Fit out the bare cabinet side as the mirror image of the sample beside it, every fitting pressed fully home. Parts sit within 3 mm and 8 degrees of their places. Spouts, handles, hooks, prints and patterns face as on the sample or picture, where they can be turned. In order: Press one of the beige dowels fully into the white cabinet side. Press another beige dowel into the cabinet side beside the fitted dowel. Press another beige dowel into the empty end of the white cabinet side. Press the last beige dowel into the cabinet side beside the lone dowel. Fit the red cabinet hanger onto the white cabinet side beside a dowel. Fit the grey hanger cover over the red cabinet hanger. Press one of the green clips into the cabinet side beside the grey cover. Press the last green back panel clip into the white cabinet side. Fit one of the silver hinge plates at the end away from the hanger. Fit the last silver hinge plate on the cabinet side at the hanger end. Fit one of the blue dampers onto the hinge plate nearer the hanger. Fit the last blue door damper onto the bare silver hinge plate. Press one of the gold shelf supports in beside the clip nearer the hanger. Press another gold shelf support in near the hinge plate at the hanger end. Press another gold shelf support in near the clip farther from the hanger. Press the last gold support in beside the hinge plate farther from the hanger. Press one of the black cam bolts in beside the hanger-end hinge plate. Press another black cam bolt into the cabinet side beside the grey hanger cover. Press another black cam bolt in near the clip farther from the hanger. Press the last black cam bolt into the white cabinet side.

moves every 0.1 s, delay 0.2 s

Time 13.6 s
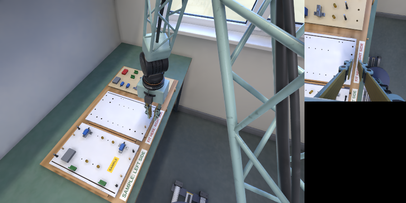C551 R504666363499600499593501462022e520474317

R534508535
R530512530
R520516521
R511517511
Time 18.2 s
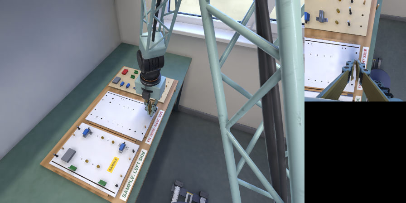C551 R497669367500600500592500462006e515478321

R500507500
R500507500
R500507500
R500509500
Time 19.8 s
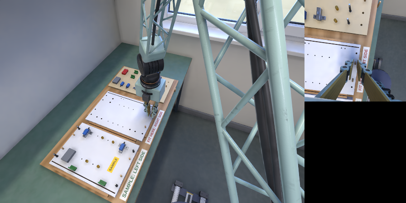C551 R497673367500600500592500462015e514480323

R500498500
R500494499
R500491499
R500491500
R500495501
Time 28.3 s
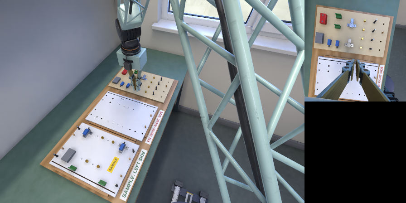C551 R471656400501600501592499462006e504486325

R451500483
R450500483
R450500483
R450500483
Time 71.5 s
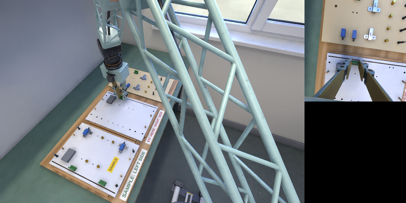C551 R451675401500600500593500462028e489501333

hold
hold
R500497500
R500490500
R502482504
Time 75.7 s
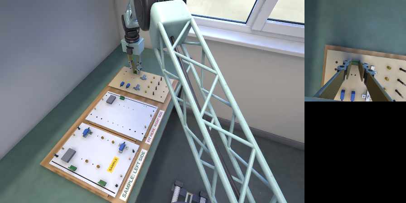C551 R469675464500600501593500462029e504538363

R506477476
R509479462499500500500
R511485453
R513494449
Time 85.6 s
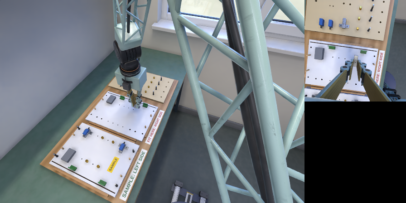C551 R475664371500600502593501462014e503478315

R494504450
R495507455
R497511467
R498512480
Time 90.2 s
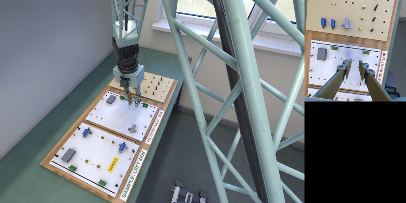C551 R473664385500600498593500462032e503485325

R501502553
R500505551
R500507547
R500509538
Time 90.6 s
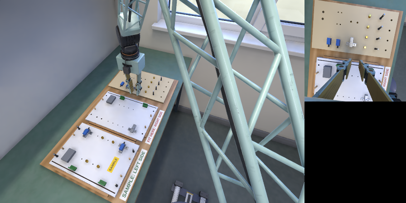C551 R473664408500600498593500462032e505496336

R500512525
R500512513
R500508505
R500504501502501500500
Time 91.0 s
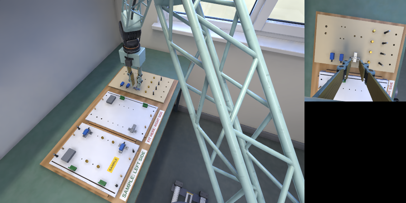C551 R473668423500600498593500462032e505504343

hold
R500501500
hold
hold
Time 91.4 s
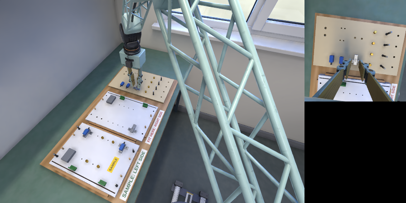C551 R473670423500600500592500461032e505504343

R500506500500499500500
R500512500
R500513500
R500508500
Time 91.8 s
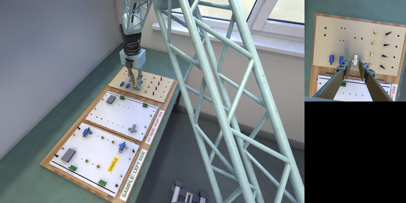C551 R473672423500600500593500462032e504506344

R500503500
hold
hold
R500500500500500500468
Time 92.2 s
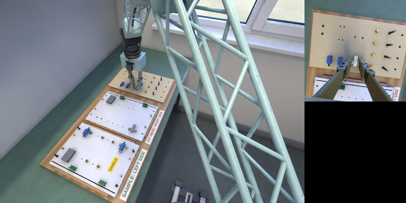C551 R473675423500600500593500462032e504507345

hold
hold
hold
hold
hold
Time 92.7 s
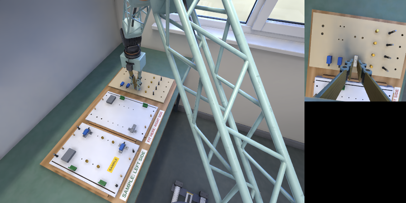C551 R473675423500600500593500462015e504507345

R500499500
R500493500
R498485498
R491476490
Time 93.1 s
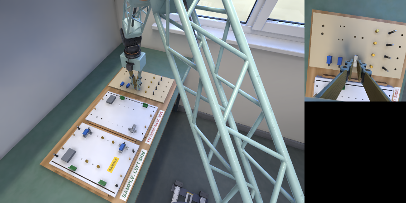C551 R473675423500600500593500462014e504507345

R483472480
R475478469
R468488463
R465496460
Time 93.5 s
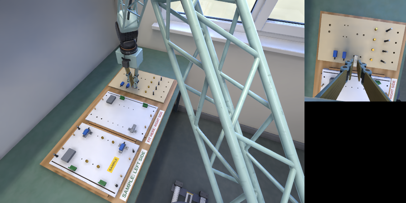C551 R466663415499600501593501462014e501497336

R466499459
R466499460
R465500460
R465500460
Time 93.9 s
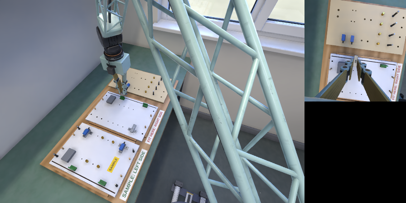C551 R451662398500600502592500462014e492492326

R466500460
R466501460
R466502461
R468506463
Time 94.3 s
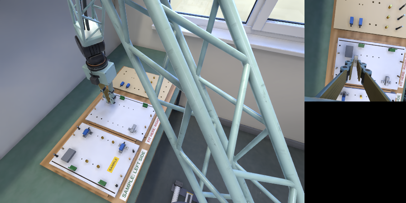C551 R435662380500600501592500462014e482489316

R473510468
R481514478
R489515487
R496511495
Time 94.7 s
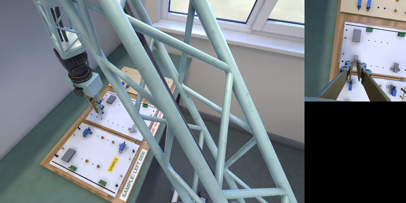C551 R424665367501600501593500462014e475489310

R499505499
hold
R500501500
hold
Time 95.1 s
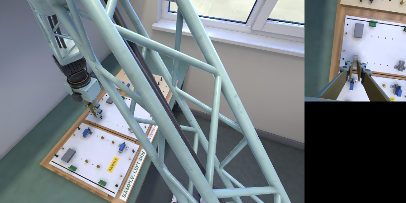C551 R422669364500600500593500462014e471492310

hold
R500503500
R500506501
R500508501
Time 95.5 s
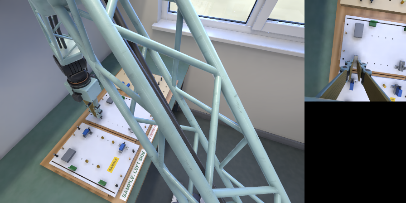C551 R422670365500600500593500462014e471492311

R500507500
R500508500
R500510500
R500512500
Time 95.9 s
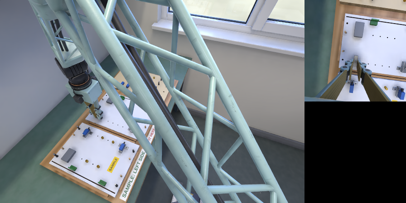C551 R422673365500600500593500462014e470494312

R500513500
R500516500
R500518500
R500515500
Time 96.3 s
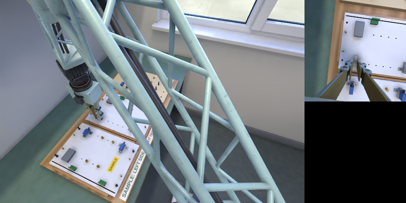C551 R422675365499600500593501462014e469495313

R500511500
R500505500
R500501500
R500500500
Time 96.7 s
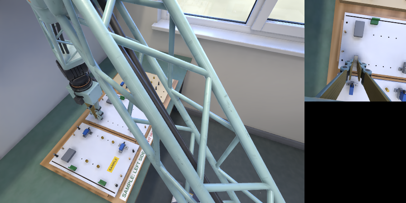C551 R422675365500600500593501462014e469495313

hold
hold
R500500500500500500510
hold
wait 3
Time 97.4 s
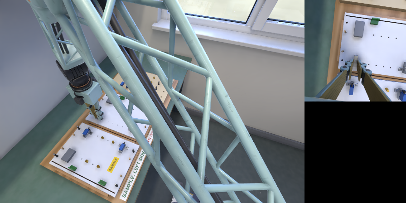C551 R422675365500600501593501462025e470495313

hold
R500496500
R500488500
R504481510
R509478527
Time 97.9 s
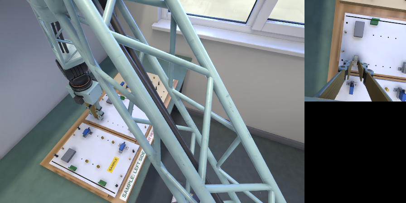C551 R423672365500600501593501462025e471493312

R515483541
R518491548
R519497552
R519500553
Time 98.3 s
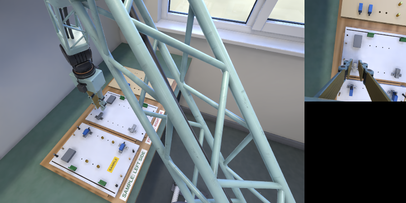C551 R428665380500600500593500462025e478493318

R519500553
R519501553
R519501553
R519502552502499499500
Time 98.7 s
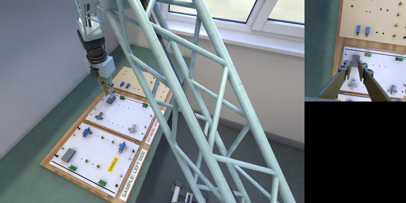C551 R436664401500600499593500462025e482499327

R518503550
R517506548
R515509540502500500500
R510513528
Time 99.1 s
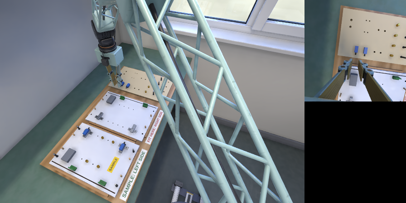C551 R445665426500600498593499463025e489512342

R505512515
R501508506
R499505501
hold
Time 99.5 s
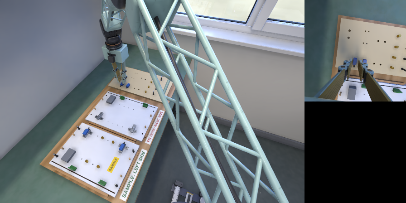C551 R448670434500600499593499463025e491518347

hold
hold
R500506500
R500512500
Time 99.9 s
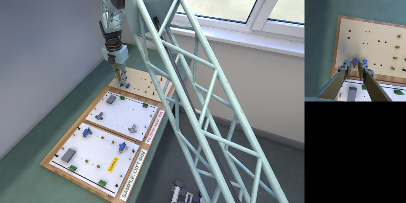C551 R448670434500600500593500463025e490518347

R500513500500501500500
R500508500
R500504500
hold
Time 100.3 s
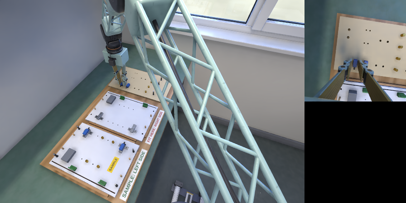C551 R448675434500600500593500462025e490521348

hold
hold
R500500499500500500475
hold
hold
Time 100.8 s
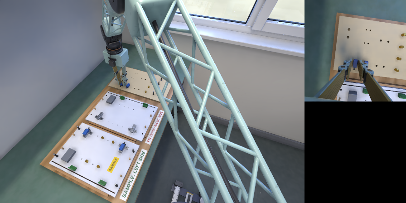C551 R448675434500600500593500462025e490521348

hold
hold
hold
R499496500
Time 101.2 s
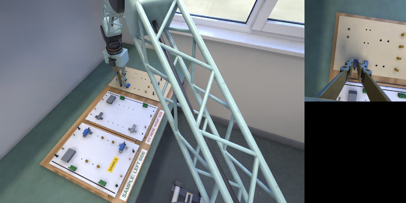C551 R448675433500600500593500462015e490521348

R499488499
R497479491
R492473478
R487475464
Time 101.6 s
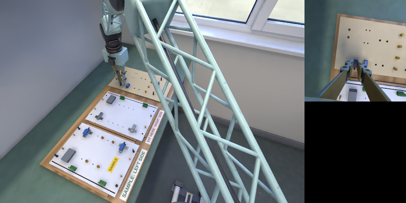C551 R447671432500600500593500462015e490517346

R484483455
R482492450
R482497449
R482499448
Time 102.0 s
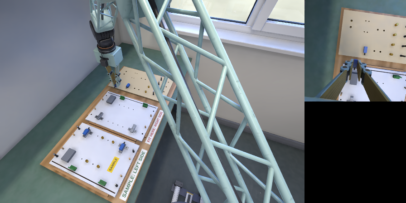C551 R441663416500600502593501462015e488506337

R482500448
R482501449
R481501450
R481502451
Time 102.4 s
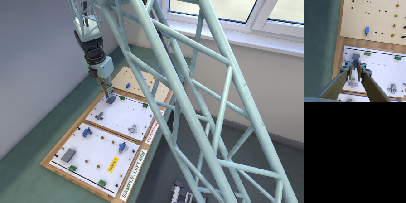C551 R432663391500600502593501462015e481494321

R483504453
R487509462
R491512474
R494512486
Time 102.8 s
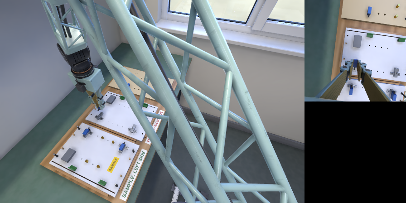C551 R425665371501600502593500462015e475490311

R498508495
R500504500
hold
hold
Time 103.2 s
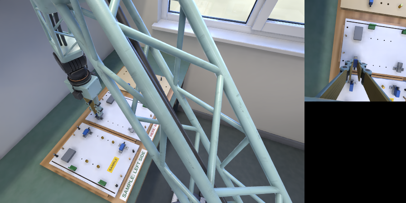C551 R423668367501600500593500462015e472491311

hold
R500503500
R499507499
R499508500
R500507500
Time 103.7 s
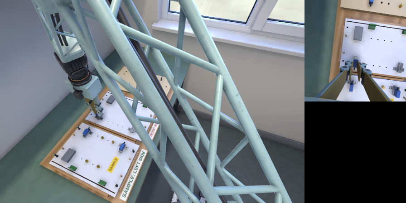C551 R423669367500600500593500462015e472493312

R500506500
R500506500
R500510500
R500514500
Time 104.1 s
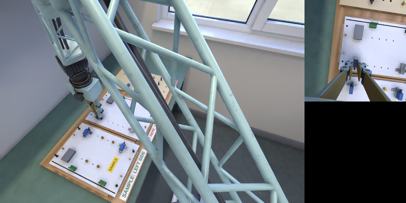C551 R423672367500600500593500462015e471494313

R500517500
R500518500
R500516500
R500512500
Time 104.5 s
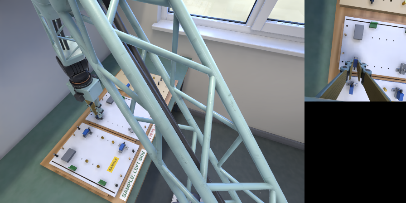C551 R423672367500600500593500462014e470494314

R500506500
R500501500
R500500500
hold
hold
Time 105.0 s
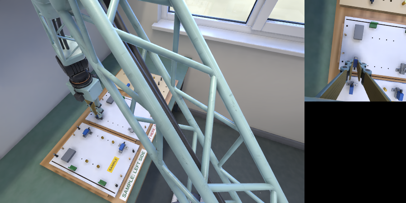C551 R423672367500600500593500462015e471494313

R500500500500500500516
hold
hold
hold
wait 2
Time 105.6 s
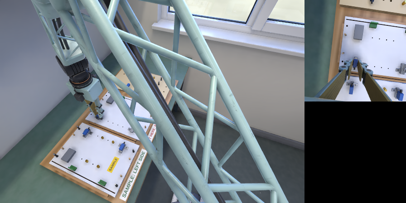C551 R423672367500600500593500462031e471494313

R501496500
R501489501
R506484510
R514485526
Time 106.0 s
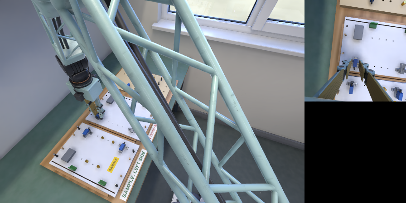C551 R424670367500600500593500462031e472492312

R521489540
R524494545
R525498546
R526500547
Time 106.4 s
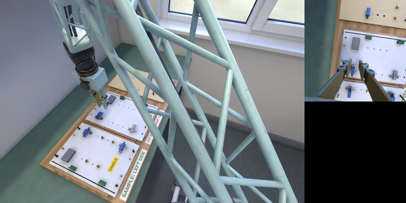C551 R432664382500600500593500462031e480493318

R526500548
R526500547
R526501547
R526502548502499500500
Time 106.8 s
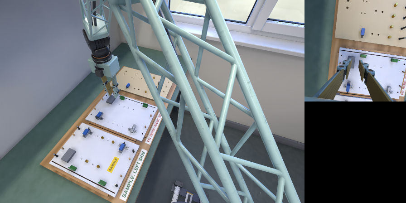C551 R442664400500600499593500462031e486497327

R525504545
R523506542
R519509534
R512513523
